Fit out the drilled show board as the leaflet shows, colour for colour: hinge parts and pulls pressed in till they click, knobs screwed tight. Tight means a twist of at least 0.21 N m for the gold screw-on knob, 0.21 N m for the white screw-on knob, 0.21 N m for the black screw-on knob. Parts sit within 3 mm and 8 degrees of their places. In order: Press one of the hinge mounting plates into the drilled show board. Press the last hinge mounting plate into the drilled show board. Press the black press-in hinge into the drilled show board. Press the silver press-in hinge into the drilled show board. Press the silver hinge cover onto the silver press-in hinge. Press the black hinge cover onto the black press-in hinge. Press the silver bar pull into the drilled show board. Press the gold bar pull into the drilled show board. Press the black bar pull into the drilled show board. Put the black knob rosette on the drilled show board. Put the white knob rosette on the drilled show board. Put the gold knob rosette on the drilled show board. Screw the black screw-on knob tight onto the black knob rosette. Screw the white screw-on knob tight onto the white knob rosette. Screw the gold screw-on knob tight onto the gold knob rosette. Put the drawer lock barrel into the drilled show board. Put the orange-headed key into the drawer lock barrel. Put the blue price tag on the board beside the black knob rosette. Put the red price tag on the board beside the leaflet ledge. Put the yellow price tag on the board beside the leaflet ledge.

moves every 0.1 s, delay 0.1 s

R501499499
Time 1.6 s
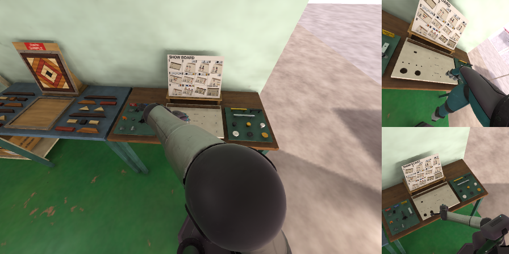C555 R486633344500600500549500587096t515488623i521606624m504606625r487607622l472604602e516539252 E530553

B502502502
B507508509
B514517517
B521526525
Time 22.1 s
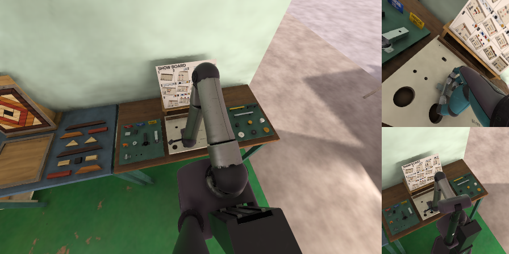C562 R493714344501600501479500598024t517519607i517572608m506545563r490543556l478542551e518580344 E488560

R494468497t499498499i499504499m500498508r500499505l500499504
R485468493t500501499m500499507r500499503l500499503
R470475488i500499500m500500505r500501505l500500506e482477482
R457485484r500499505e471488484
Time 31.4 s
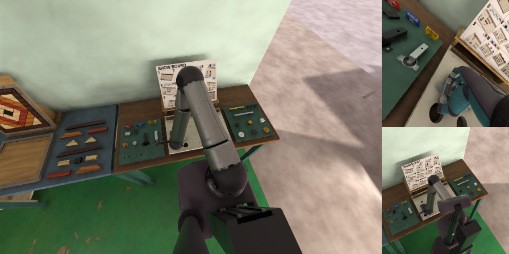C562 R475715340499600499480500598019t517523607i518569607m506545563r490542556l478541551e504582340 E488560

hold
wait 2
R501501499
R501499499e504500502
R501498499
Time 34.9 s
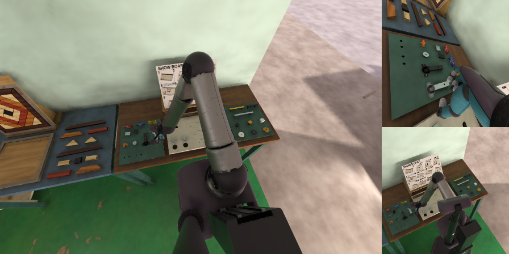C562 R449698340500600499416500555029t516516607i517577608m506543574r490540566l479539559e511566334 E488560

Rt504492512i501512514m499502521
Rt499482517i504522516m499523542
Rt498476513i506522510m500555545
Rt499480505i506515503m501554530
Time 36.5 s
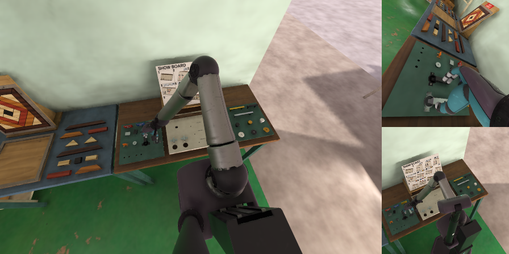C562 R435698340501600500400501501052t515513624i523580626m506581625r490540566l479539559e517576341 E488560

R468517501500474501500t500508499i500497499m500496499r500500498l500501499
R471523501t500502500i500496500m500496500r499500500l500500501
R476524500t500503500i500495500m500495500r500500501l500500501
R483520500t500499500i500499500m500500501r500500501l500500501
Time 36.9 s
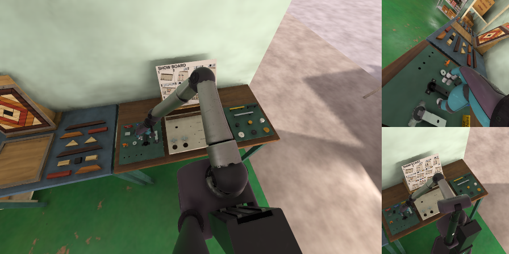C562 R426704340500600500402500479043t515518624i523576625m506576625r490540566l479539560e514590346 E488560

R490512499t500509499i500496499m500497499r500500499l500500499
Rt500499500i500499500m500500501r500501500l500500499
Rt500505500i500496500m500497500r500500499
Rt500497501i500501501m500500501r500500501l500500501
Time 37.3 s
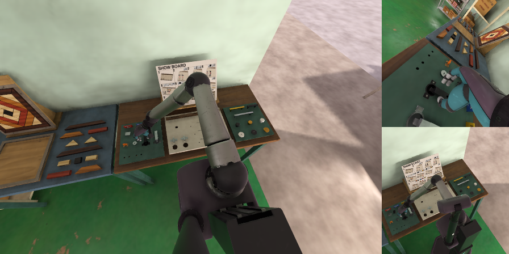C562 R423707340500600500402500479038t515521624i524573625m506575626r490540566l478539559e512593346 E488560

Ri500501500
Rt500497500
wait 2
R501506499t500505500i500495500m500494500
R501512500
R501516500
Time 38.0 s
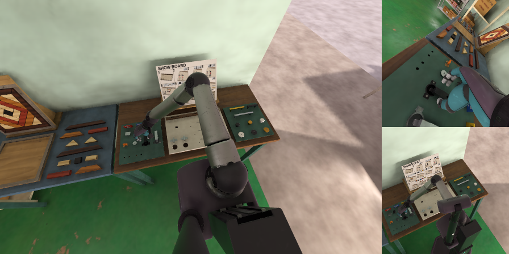C562 R423708340500600500402500479036t515521624i524572625m506572626r490540566l478539560e511595346 E488560

R501515500i500499500m500498499
R501511499t500508498i500496499m500496498r500500498l501500498
R501507499501500500500t500502500i500499500m500498500r500500499l501500500
R501503499t500507498i500496499m500496499r500500498l501500498
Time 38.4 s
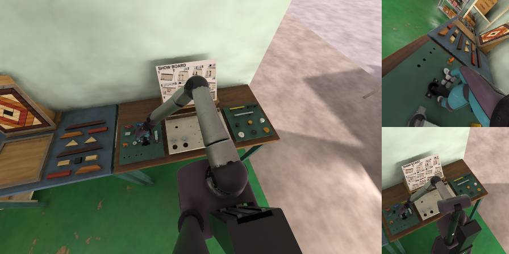C562 R423713341500600500402500479026t515527624i524568625m506567624r490540566l479539559e511598347 E488560

Rt500497501i500502501m500501501r500500501l500500501
Ri500501501
Ri500501501m500503501
hold
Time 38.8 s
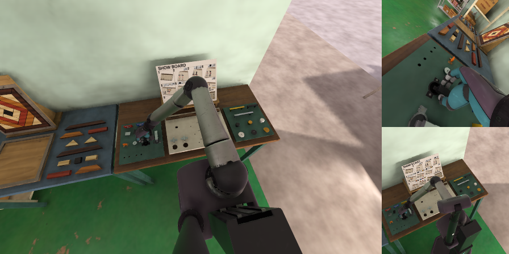C562 R423714341500600500402500479027t515526624i524569626m506567625r490540566l479539560e510598347 E488560

hold
Rt500505500i500494500m500495500
hold
Rt500505500i500494500m500495500
Rt500504500i500496500m500495500
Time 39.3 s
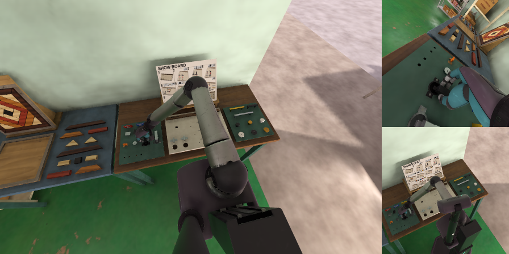C562 R423714341500600500402500479019t515530624i524563626m506563625r490540566l479539560e510598347 E488560

Rt500502499i500498499m500499499
Rt501511497i499494498m500495498r500500498l500500498
Rt502519493i498490496m500492496r500500497l501500497
Rt502520493i498490496m499491496
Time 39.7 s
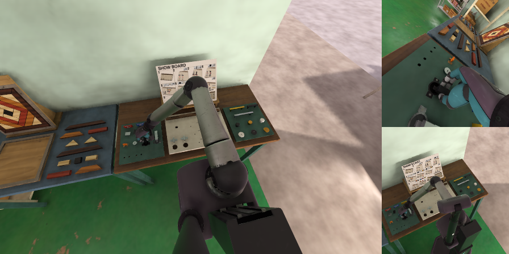C562 R423714341500600500402500479015t515532624i523561625m506561625r490540565l479539558e510598347 E488560

Rt502520493i498488496m499490496r500500497l501501497
R501497499r500500497
R501489499l501500498
R502477499i499489496m500491496r500500497l500500498
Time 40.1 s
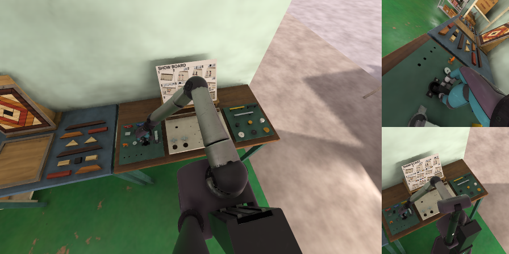C562 R423713340500600500402500479014t515532624i523561625m506561625r490540561l479540555e510598346 E488560

R505468499t502518494i499490497m500492497l500500498
R511462499t501517494m500493497r500501497l500500498
R523465498499500500500t501516495i499491497l500501498
R537473498498500500500t501515495r500501498
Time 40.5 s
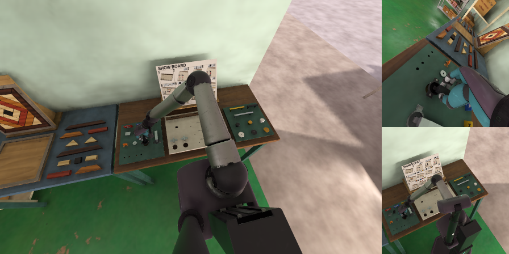C562 R426703340500600500402500479014t515532624i524561625m506561625r490541558l479540553e515588345 E488560

R551483497i499492497m499494497e543480502
R562491496497500499500t501514496r500501498l500501499e552486503
R569496496i499493498e558490502
R573498495497500499500r499501499l500501499
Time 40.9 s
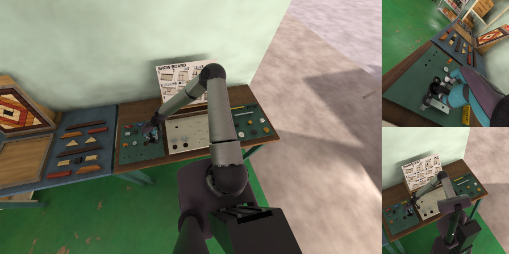C562 R443699340500600498402500479014t515531624i524560625m506561625r490542556l478541551e530583346 E488560

R574498495497500499500m500494498r499502499
R574499495497500500500
R575500495497500500500
R575500495497500499500
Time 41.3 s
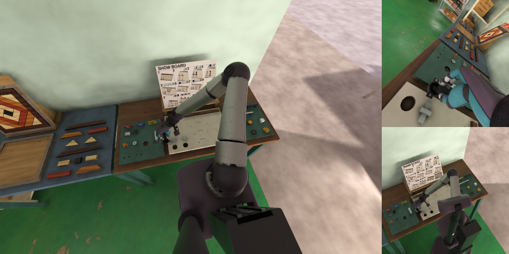C562 R466699339501600495402500479014t515532624i524561626m506561625r490543556l478542551e552583345 E488560

R571504495497500499500t502513496
R563510495m500494498
R552515496t502512497
R538516497
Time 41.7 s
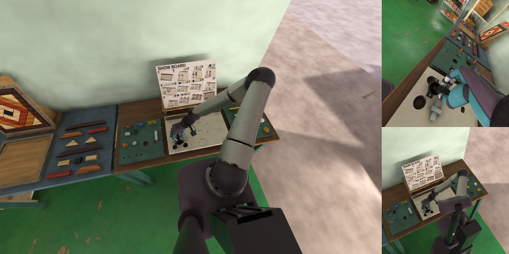C562 R487701338501600493402500480014t515532624i524561626m506561625r490543556l478542551e571585340 E488560

R525513497m500495498
Rt501511497i498494498
hold
Rt501510497m499496498
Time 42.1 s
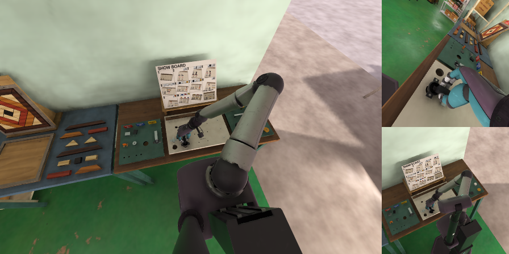C562 R493705337501600493402500479015t515531624i523561626m507561625r490543556l478542551e576588338 E488560

hold
hold
Rt501511497
Rt501512496
R499499499m500495498
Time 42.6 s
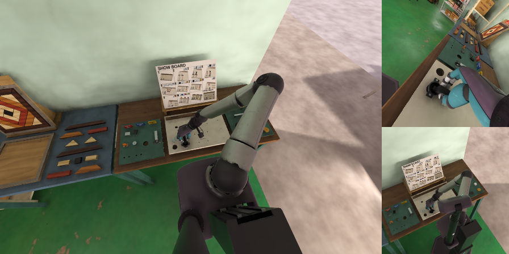C562 R493705337502600493402500479015t515531624i523561626m506561625r490543556l478542551e576588338 E488560

hold
Rt501513496i499492497
Rt501515496m500494498
Rt501515495i499491497
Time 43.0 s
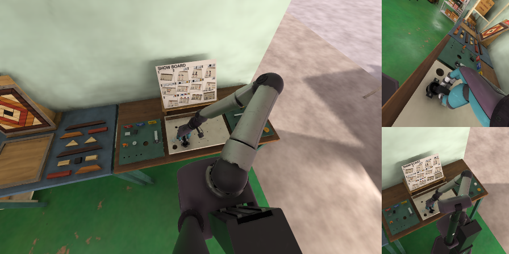C562 R493705337502600493402500479014t515532624i523561625m506561625r490543556l478542551e576588338 E488560

Rt502516495m500493497
Rt502515495
R500500499i499492497
R501502499499501501500t502514496m500494498
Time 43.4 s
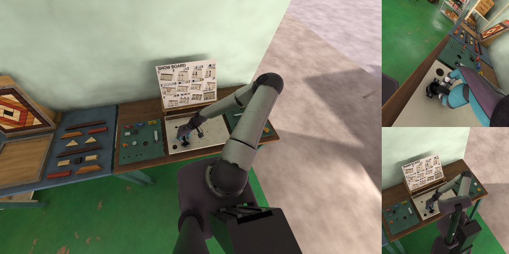C562 R493705337502600493402500479014t515532624i523561625m506561625r490543556l478542551e576588338 E488560

R501504499498502501500
R501505499
R501505500
R500505500
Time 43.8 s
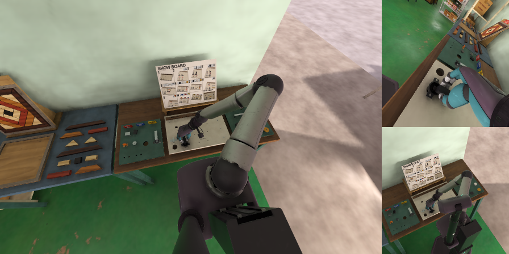C562 R493706337501600491402499481014t515532624i524560625m507561625r490543556l478542551e577590338 E488560

R500504499
R500504499i499493498m499494497
R501504498501500501500
R501504497504500501500
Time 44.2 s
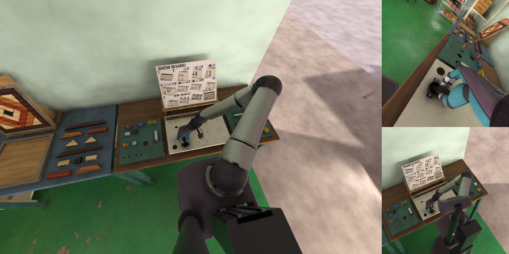C562 R493708337501600491402499481014t515532624i524561625m507561625r490543556l478542551e577591339 E488560

R501504496506500501500t502513496
R501504497506500501500
R501505497505500501500
R501506497
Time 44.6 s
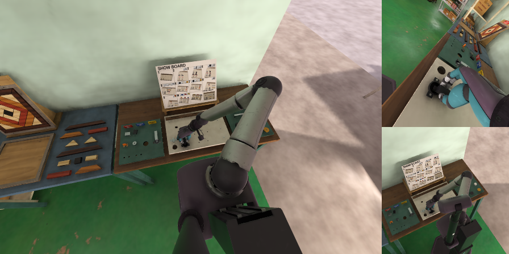C562 R493709337499600496402499481014t515532624i524561625m506561625r490543556l478542551e577592339 E488560

R500506498t502515495i499492497
R500504499
R500505499
Rt502517494i498491497m500493497
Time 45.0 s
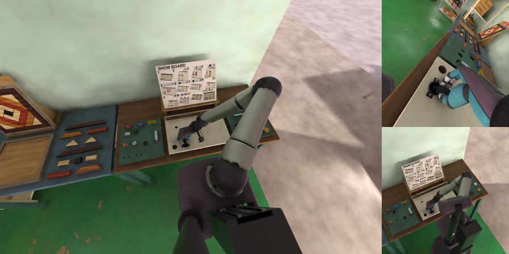C562 R493710337499600498402498481014t515532624i524560625m506561625r490543556l478542551e577593339 E488560

Rt502519494i498490497m500492497
Rt502520493i498489497
Rt502521493m499491497
hold
Rt502520493m499492497
Rt502519494i498490497m500493497
R500501499t502518494i499491497
R500498499t502517495
R500497499i499492497m499494498
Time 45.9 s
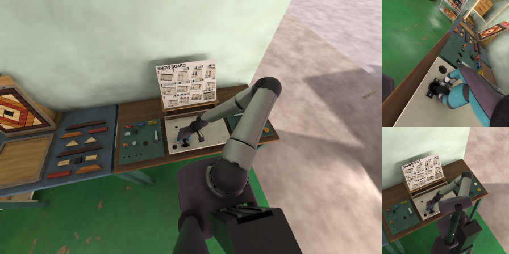C562 R493710337499600498402498481014t515532624i524560625m507561625r490543556l478542551e577592339 E488560

R500497498t502516495
R501497498t502515495m499495498
hold
Rt502514496i499492498
hold
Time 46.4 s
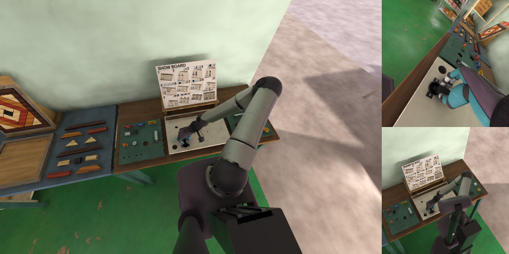C562 R493710336499600498402498481014t515531624i524561626m506561625r490543556l478542551e578592338 E488560

hold
R500499499t501507498i499496498m500497499
R500500499t500500499i500500499m500499500
R500499499t500498500i500502500m500502500
R500495499t500496500i500504500m500504500
R499485499t500490500i500512500m500511500r500499502l500499501
R495476500t500488500i500513500m500512500r501496503l501497503
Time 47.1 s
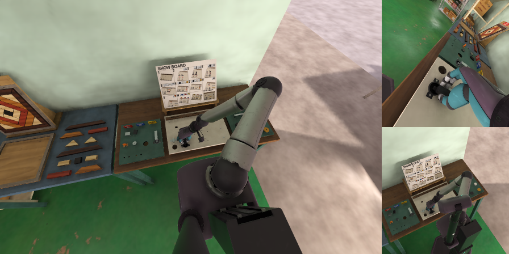C562 R493709336499600498402498481021t515528624i524563625m506564625r490543556l478542551e578591338 E488560

R482477502t500492500i500510500r500499505l500499504
R467483504r500499504l500499503
R451491507500499500500r500502505l500501504
R440495510501499500500r500499505l501499505
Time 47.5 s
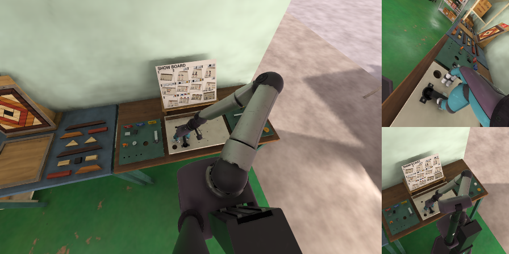C562 R487703338499600498402499481041t515518624i524575625m506575625r490541561l478540555e570586340 E488560

R433498510r500499505
R431498510501499500500
R430499509
R431500509501499500500
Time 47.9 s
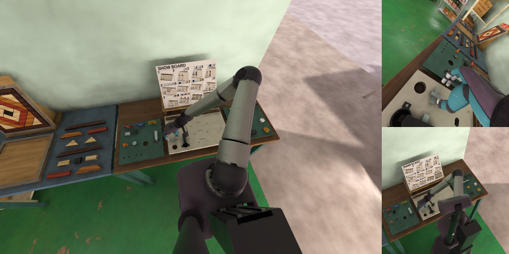C562 R466702341499600499402499480042t515518624i524575625m506575625r490540566l479539559e550586346 E488560

R437504508
R446508507501500500500
R462513505501500500500
R477515503
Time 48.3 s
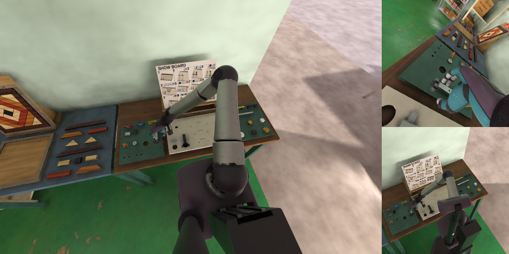C562 R447704344500600499402500479042t515518624i524575625m506575625r490540566l479539559e532589348 E488560

R489512501
hold
hold
hold
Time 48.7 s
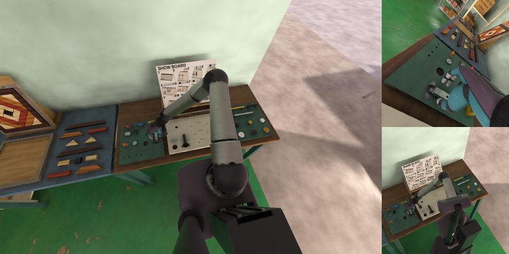C562 R442707345500600500402500479042t515518624i524575625m506575625r490540566l479539559e529592349 E488560

hold
hold
hold
R502499500
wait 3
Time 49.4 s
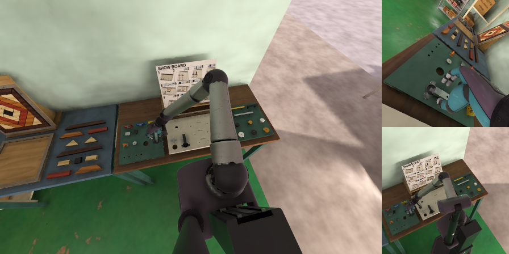C562 R442708345500600500402500479042t515518624i524575625m506575625r490540566l479539559e529592349 E488560

R501505499t500504500i500495500m500495500
R501512499
R501516499t500504500i500495500
R501515499t500504500i500496500m500497500
R501510500
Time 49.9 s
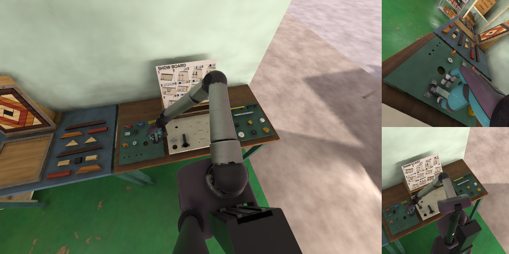C562 R442711345500600500402500479033t515522624i524570625m506570625r490540566l479539559e529596350 E488560

R501506499t500505499i499497499m500497499r500500499
Rt500501500i499500500m500499500r500501500
Rt500505499i499497499m500497499r500500499l500500499
Rt500498501i500501501m500501501r500500501l501500500
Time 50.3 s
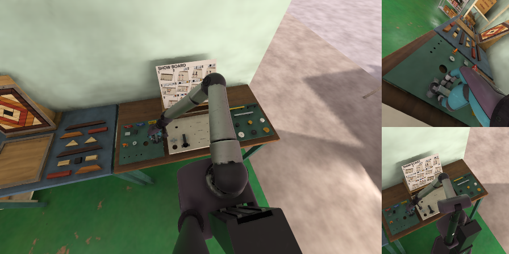C562 R442714345500600500402500479026t515526624i523567625m506567625r490541566l479539559e529597350 E488560

Rt500504500i500498500m500498500r500500499
Rt500498501i501502501m501502501r500500501l500500501
hold
Rt500504500i500495500m500495500
Rm500495500
Ri500493500m500494500
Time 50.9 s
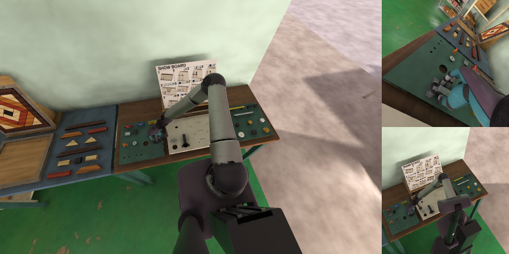C562 R442714345500600500402500479019t515530624i524564626m506564625r490540567l478539560e529597350 E488560

Rt500504500m500496500
Rt500506498i500496498m500497498r500500499l500500499
Rt501516494i498492496m499493496r500500497l501500497
Rt502521492i498490496m499491495
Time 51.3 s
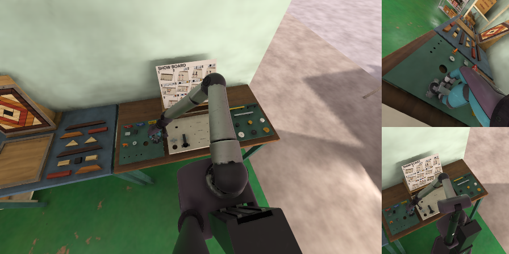C562 R442714345500600500402500479015t515531624i524561625m506562625r490540566l478539559e529597350 E488560

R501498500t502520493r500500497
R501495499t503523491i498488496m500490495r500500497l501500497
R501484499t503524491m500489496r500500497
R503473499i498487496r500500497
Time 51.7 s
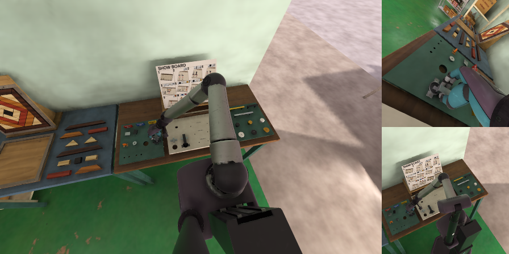C562 R442712345500600500402500479014t515533623i523561625m506561624r490540562l479539555e529596350 E488560

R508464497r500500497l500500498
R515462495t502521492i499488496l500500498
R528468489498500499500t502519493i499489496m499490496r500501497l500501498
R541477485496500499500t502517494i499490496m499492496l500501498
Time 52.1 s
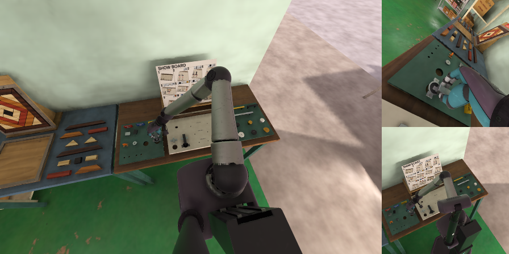C562 R446701344500600500402500479014t515533624i524561625m507561625r490540559l479539553e534586348 E488560

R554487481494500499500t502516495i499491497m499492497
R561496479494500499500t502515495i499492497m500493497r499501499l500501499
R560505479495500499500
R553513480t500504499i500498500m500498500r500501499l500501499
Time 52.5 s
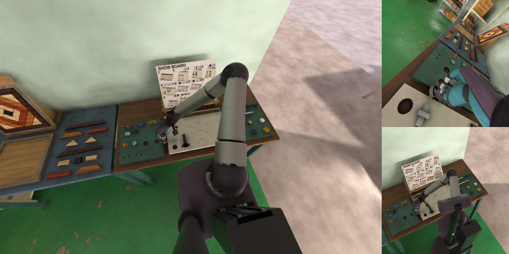C562 R463699338501600494402500479000t517545620i523555623m506555622r490541557l479541551e549583346 E488560

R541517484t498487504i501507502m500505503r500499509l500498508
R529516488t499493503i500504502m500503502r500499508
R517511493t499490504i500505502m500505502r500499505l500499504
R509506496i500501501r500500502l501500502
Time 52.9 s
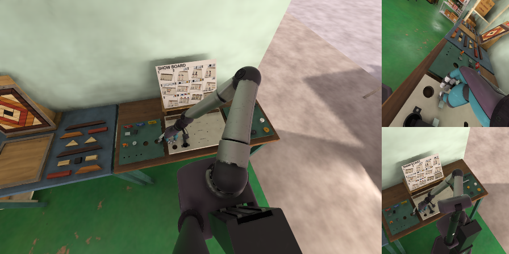C562 R474704333501600492402500479008t515536623i523560625m506558624r490540564l478539558e558587345 E488560

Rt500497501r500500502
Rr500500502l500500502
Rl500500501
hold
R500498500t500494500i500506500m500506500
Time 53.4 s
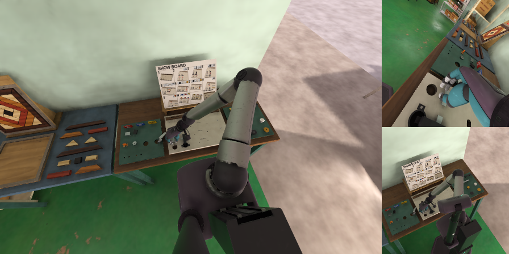C562 R475705333502600492402500479011t515533624i524560626m506560625r490540566l479539559e559587345 E488560

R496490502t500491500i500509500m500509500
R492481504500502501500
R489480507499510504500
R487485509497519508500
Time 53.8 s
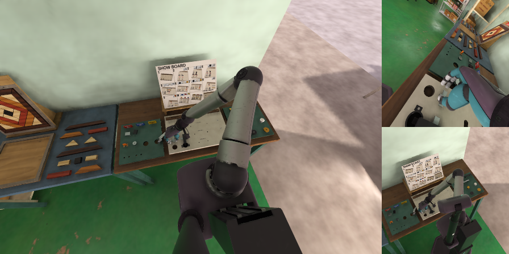C562 R473701334500600492402499482028t515525624i524569626m506568625r490540566l479539560e559584344 E488560

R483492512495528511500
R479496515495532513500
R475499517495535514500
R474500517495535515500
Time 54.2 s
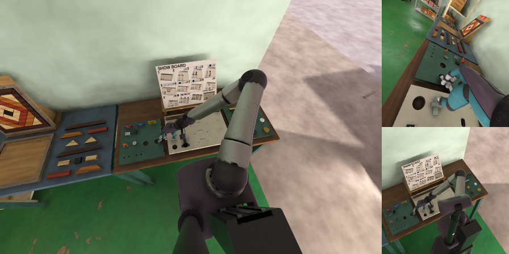C562 R466699339484598489402486515029t515525624i524569626m506569625r490540566l479539560e565591344 E488560

R475501516495536515500
R479502514495534514500
R481507511496528512500
R483512510497521509500
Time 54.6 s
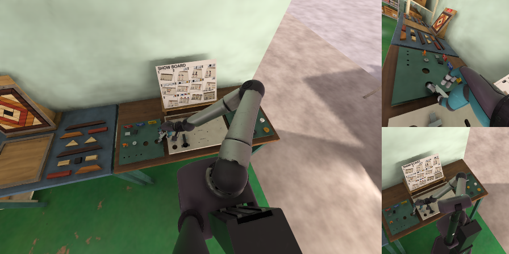C562 R457699344466594493417474550029t515525624i524569626m506569625r490540566l479539560e569605345 E488560

R488517507499513505500
R492517504
R496513501
R499507500
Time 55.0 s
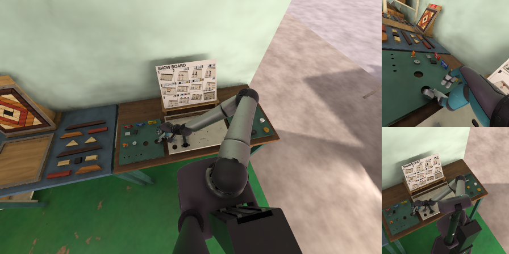C562 R454704346461592496425471559029t515525624i524569626m506569625r490540566l479539560e568615346 E488560

hold
R501500499500500500500
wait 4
R499499500
hold
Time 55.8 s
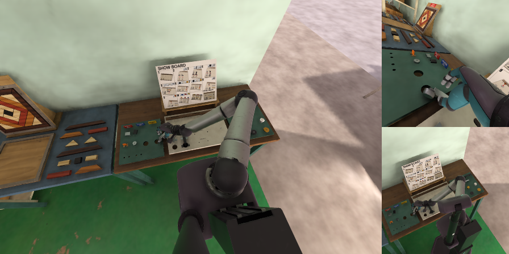C562 R454705346461592496425471559029t515525624i524569626m506569625r490540566l479539560e568616346 E488560

hold
hold
hold
R497509498e499516499
R494518498500499501500e499524499
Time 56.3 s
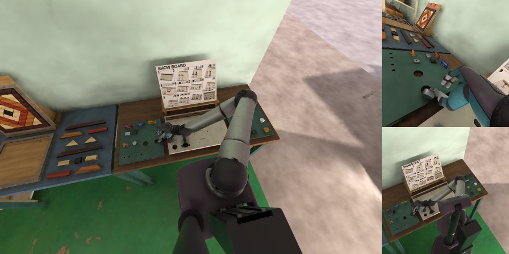C562 R453706346461592496425471559029t515525624i524569626m506569625r490540566l479539560e567617346 E488560

R492522498e496528499
R493519498e495524499
R495512498
R498506498
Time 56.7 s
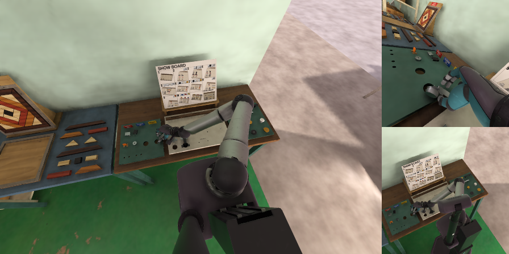C562 R451712346461592495424471559029t515525624i524569626m506569625r490540566l479539560e566625346 E488560

hold
hold
hold
Rt500505500i500494500m500496500
hold
